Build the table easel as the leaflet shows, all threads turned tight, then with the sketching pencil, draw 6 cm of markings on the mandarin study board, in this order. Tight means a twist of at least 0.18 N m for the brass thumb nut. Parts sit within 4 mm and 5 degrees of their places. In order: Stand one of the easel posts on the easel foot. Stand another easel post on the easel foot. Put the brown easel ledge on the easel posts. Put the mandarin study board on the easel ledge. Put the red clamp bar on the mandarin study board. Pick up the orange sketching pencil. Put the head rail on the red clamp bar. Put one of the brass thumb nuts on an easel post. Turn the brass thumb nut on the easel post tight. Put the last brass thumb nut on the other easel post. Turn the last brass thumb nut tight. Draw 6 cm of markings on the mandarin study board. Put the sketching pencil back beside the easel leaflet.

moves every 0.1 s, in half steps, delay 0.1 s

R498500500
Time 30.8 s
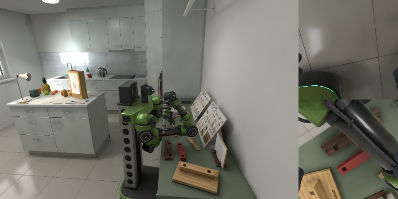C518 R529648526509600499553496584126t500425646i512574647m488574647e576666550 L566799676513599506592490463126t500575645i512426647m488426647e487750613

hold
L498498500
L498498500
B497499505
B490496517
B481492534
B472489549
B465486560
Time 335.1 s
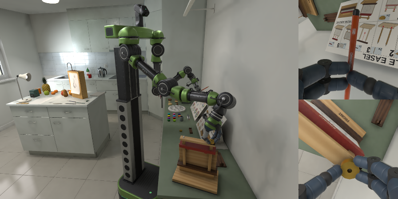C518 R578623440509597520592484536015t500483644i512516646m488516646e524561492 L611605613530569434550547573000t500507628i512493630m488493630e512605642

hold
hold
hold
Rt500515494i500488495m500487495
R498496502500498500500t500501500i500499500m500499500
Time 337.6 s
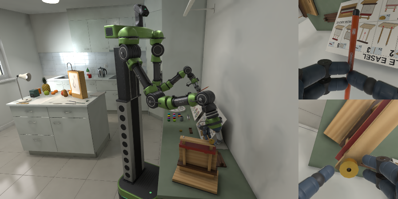C518 R578622440508598520463484592039t500471645i512528647m488528647e506584504 L611605613530569434550547573000t500507628i512493630m488493630e513605642

hold
hold
hold
hold
R500500504500498500500
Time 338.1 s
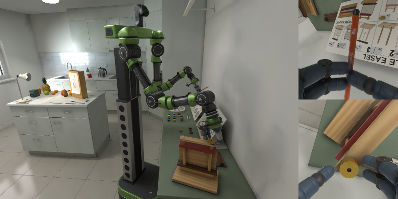C518 R578622439509597521463484592039t500471645i512528647m488528647e506584503 L611605613530569434550547573000t500507628i512493630m488493630e513605642

R502502504
hold
hold
R498500502
hold
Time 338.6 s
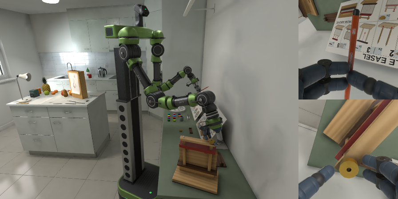C518 R578623440508597521462484591039t500471645i512528647m488528647e506584503 L611605613530569434550547573000t500507628i512493630m488493630e513605642

hold
hold
hold
hold
R498500502
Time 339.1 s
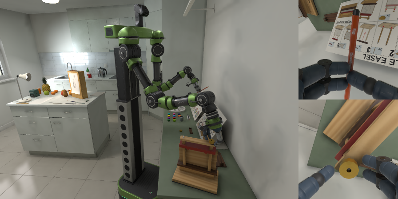C518 R578623440508597521462484591039t500471645i512528647m488528647e506584504 L611605613530569434550547573000t500507628i512493630m488493630e513605642

hold
hold
hold
Rt500504501i500495500m500495500
hold
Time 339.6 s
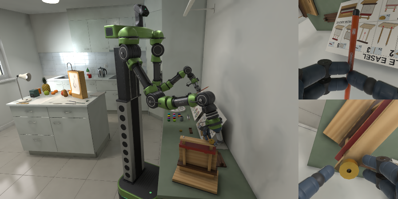C518 R578623440508597521462484591039t500471645i512528647m488528647e506584504 L611605613530569434550547573000t500507628i512493630m488493630e513605642

Rt500504500i500495500m500495500
Rt500505500i500495500m500495500
Rt500506500i500495500m500495500
Ri500495500m500495500
Rt500505500i500495500m500495500
